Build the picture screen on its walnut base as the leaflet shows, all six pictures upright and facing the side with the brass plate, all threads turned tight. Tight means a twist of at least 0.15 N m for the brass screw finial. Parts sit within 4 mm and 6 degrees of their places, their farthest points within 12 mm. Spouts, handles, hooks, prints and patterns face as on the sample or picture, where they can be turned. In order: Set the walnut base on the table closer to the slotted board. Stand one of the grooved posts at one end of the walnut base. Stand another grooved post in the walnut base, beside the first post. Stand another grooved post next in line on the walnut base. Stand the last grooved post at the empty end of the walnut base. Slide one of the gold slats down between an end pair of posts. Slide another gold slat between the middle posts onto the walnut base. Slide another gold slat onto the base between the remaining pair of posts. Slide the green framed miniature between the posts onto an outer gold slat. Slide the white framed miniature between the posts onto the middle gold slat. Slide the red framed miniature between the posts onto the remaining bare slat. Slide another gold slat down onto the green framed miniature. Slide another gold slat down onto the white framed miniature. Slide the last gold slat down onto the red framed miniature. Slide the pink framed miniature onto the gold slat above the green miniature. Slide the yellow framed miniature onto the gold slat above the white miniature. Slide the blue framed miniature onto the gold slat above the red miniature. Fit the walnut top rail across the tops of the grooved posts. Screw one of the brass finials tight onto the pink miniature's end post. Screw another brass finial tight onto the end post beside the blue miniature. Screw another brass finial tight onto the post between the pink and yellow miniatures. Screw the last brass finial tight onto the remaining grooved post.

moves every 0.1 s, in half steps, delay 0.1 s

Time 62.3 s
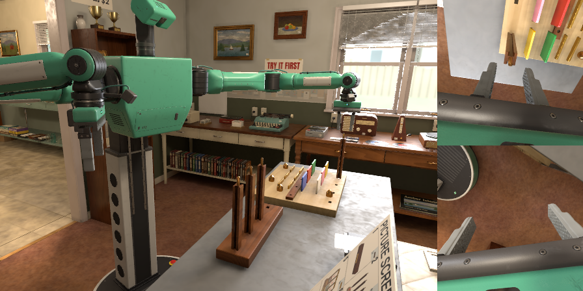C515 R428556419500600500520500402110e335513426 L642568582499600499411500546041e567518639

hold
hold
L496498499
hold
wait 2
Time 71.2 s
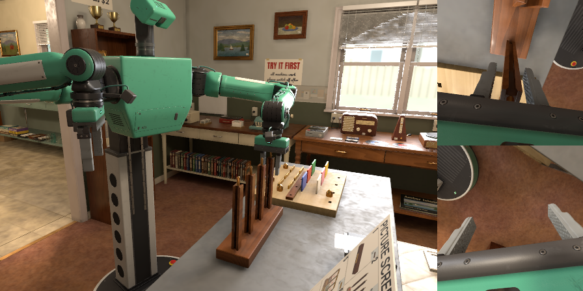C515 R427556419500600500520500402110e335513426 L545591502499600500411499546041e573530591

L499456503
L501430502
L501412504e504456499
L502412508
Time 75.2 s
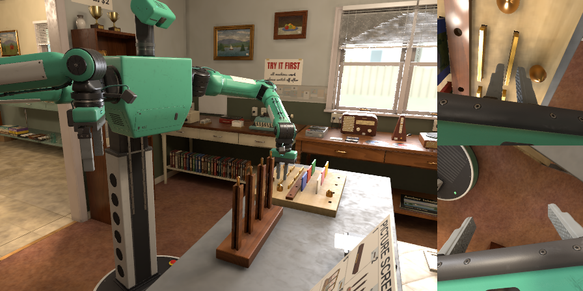C515 R428556419500600500520500402110e335513426 L570621564499600500411499545019e560530651

L500508500
hold
hold
L498498501500502500482
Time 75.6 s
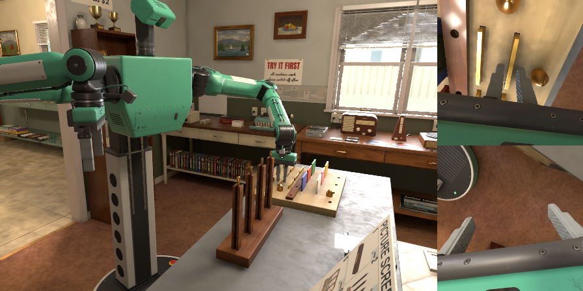C515 R428556419500600500520500402110e335513426 L570623564499600500411499545019e561531649

hold
hold
L499498503
hold
hold
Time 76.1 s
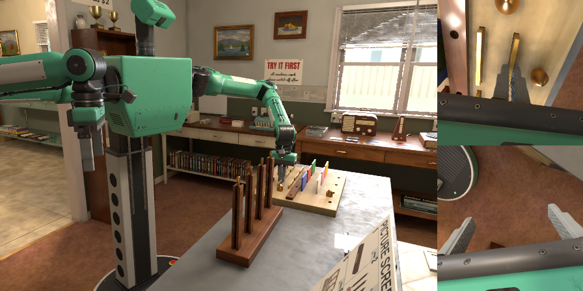C515 R428556419500600500520500402110e335513426 L570623564499600500411499546005e561531649

hold
L497480499
L496460495
L490444482
L483434466
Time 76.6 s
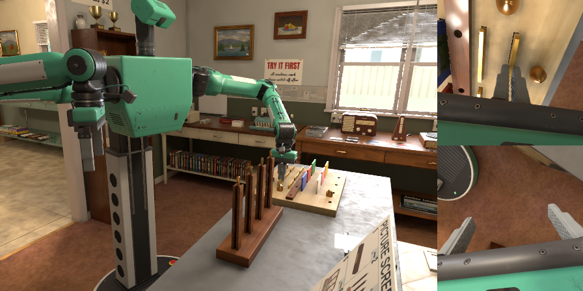C515 R428556419500600500520500402110e335513426 L570619564499600500411499546005e561530650

L476424449
L473416439
L471412436498498501500
L470412436e525482446
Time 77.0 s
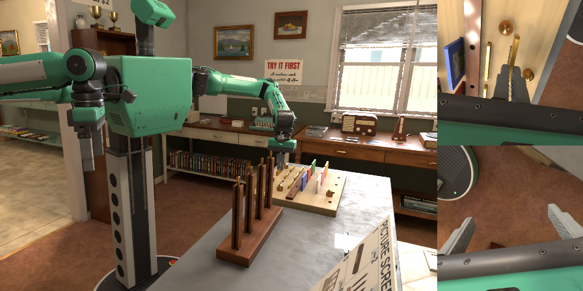C515 R428556419500600500520500402110e335513426 L566604554499600500411499546005e563528645

L470414436500500500500
L470412436
L470412436
L470414436
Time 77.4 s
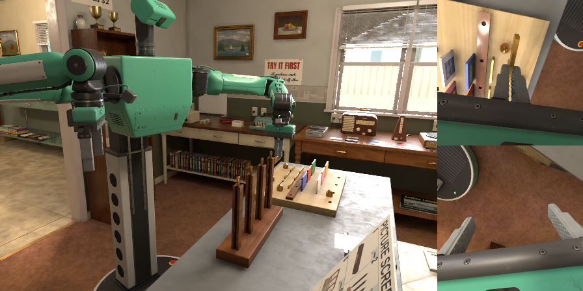C515 R428556419500600500520500402110e335513426 L559586540499600500411500546005e569524633

L470416438
L471422442
Re504498499 L472440444e512474431
L471460440
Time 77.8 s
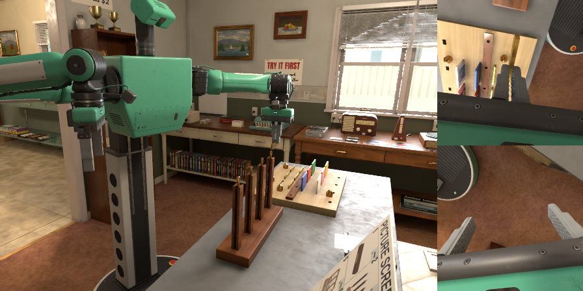C515 R428556419500600500520500402110e335513426 L553568527499600500411500546005e573520618

L467480429
L460492414498500501500
L455498403
L452500402e492498387
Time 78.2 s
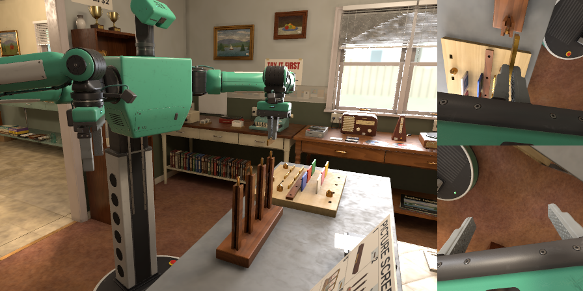C515 R428556419500600500520500402110e335513426 L545563509499600500411499546005e574517595

L452498402e484494388
L454498401e478496390
L454498401e470498392
L455500403e465498394
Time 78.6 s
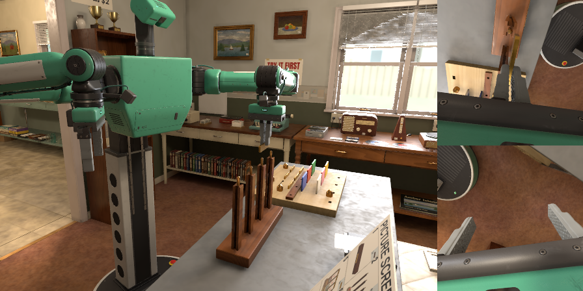C515 R427556419500600500520500402110e335512426 L537563490499600500411499546005e571516577

L455498403e460500399
L456498405e455500403
Re503504497 L458500413e451498411
L463500423
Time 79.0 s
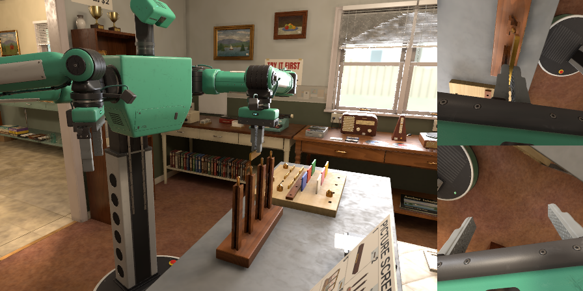C515 R427556419500600500520500402110e335512426 L526563466499600500411499546005e560515551

L470502438
L477504453
L484508467
L492508480500500500500
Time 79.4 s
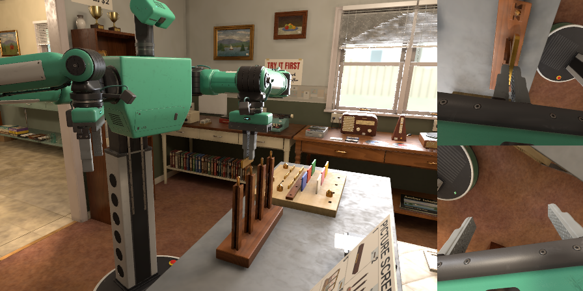C515 R427556419500600500520500402110e335513426 L520564454499600500411500546005e554516542

L495504491
hold
L501498504
hold
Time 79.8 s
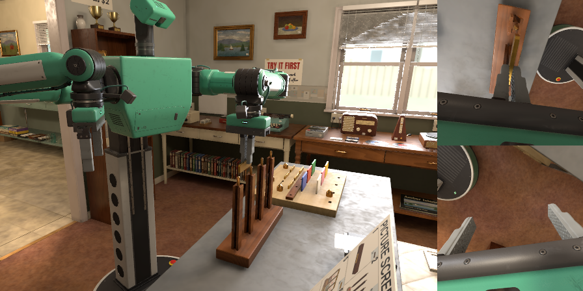C515 R427556419500600500520500402110e335513426 L519565451499600500411500546005e552517538

hold
L499498503
L499508503
L499524503
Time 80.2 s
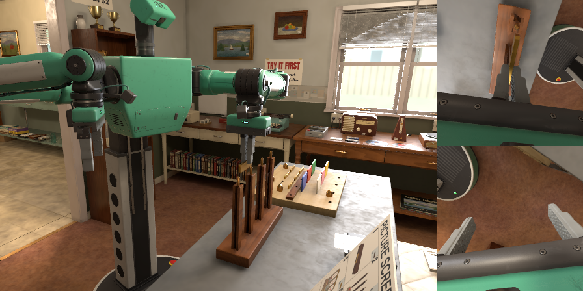C515 R427556419500600500520500402110e335513426 L519565451499600500411500546005e552517539

L499534503
L499532503501498502500
L501528504
L501526504e497510497
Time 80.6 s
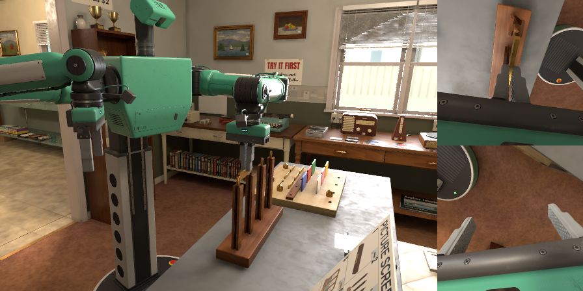C515 R427556419500600500520500402110e335513426 L519571450499600500411499545005e551520538

L501528504
L500536506
L500544506
L501542502
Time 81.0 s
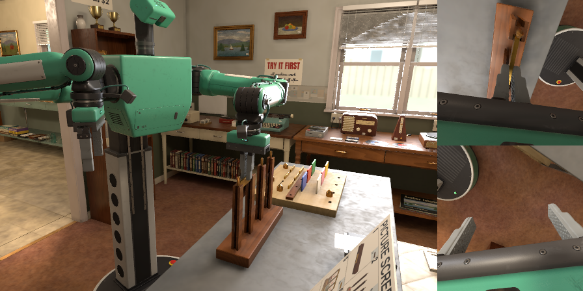C515 R427556419500600500520500402110e335512426 L519579451499600500411499545005e551525539

L500540500
L498536501
L499538503
L499546504
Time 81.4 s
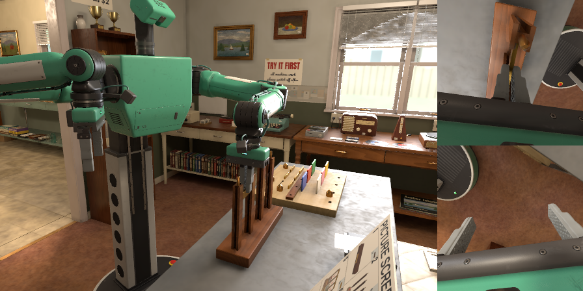C515 R427556419500600500520500402110e335512426 L519587450499600500411498545005e551528539

L500552506e495522497
L501554504
L501552504
L499548504
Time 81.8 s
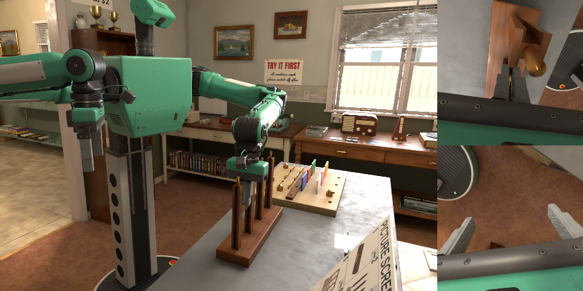C515 R427556419500600500520500402110e335513426 L519600451498600500411498545005e550535539

L499538504
L499526503
L501514502499500498510
L501506502499500498509
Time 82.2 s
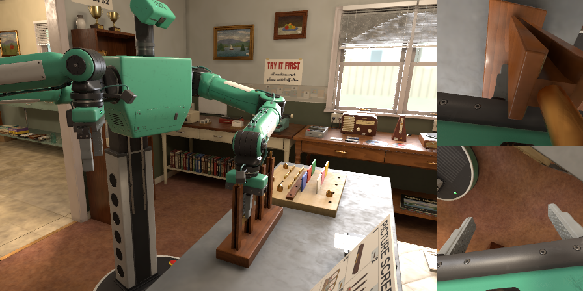C515 R427556419500600500520500402110e335513426 L519607451499600500411499545005e549539539

hold
hold
hold
hold
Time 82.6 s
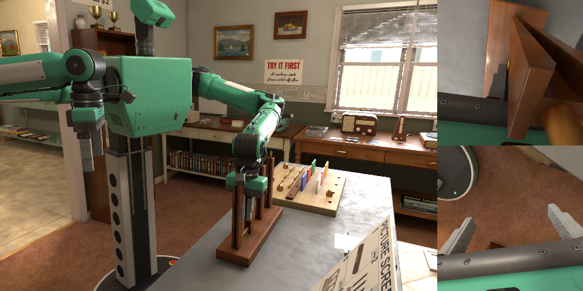C515 R427556419500600500520500402110e335513426 L519608451499600500411499545014e549539538

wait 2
L499496504
hold
L501498504
L501498504
hold
L499494504
L501478502
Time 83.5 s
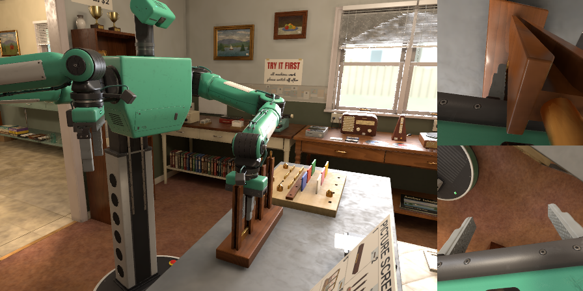C515 R427556419500600500520500402110e335513426 L519608451499600500411499545014e549539539

L501456502
L501428502
L499406503e507452496
L499392503e507442496
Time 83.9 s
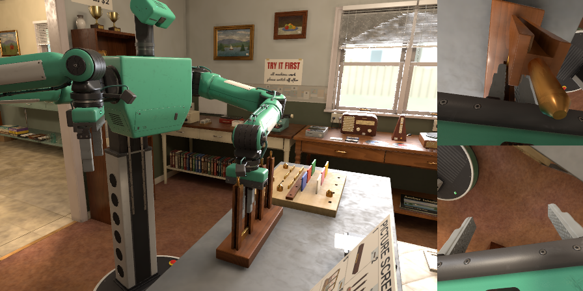C515 R427556419500600500520500402110e335513426 L519597451499600500411499545014e551532539

L501388502e505442496
L500396506e503450497
L503408510501500502504e506452505
L508430520e509468510
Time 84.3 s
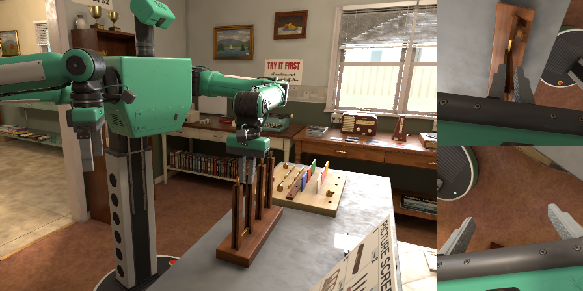C515 R427556419500600500520500402110e335513426 L519577451500600500411500545014e552523539

L514450531e517478522
L522476550
L529490566
L538498587
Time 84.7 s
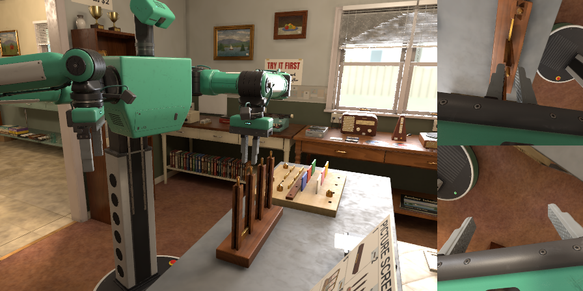C515 R427556419500600500520500402110e335513426 L523566459499600500411499545018e558517548

L543498598
L547498603e547498596
L547498605500500500500
L545498605
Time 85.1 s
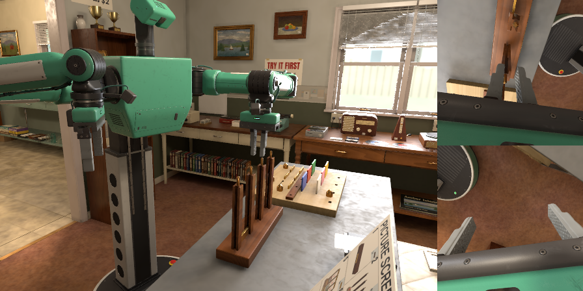C515 R428556419500600500520500402110e335513426 L531566476499600500411499545018e566518563

L545498605
L547498605500500500500
L547502605
L547510603e510500606
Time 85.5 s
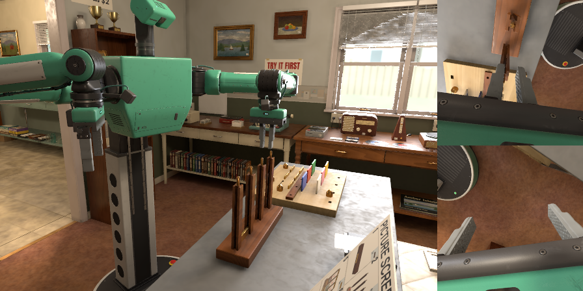C515 R427556419500600500520500402110e335513426 L542566500499600499411500545018e574519592

L544518601
L543532598
L542546596
L541554592
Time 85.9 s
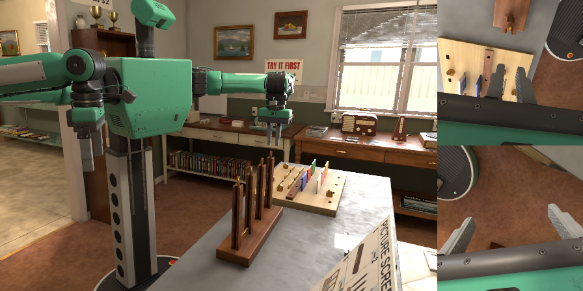C515 R427556419500600500520500402110e335514426 L550570519499600499411499545018e574520610

L541554590
L539556591e476510589
L539556591e472504591
L541554590e469500587
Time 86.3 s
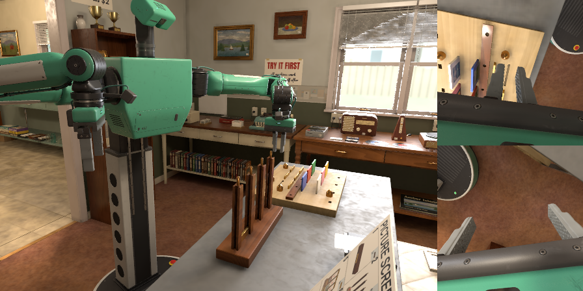C515 R428556419500600500520500402110e335513426 L560584540498600499411499545018e568524636

L539556591
L539554591
L539556591499502498500
L541556590
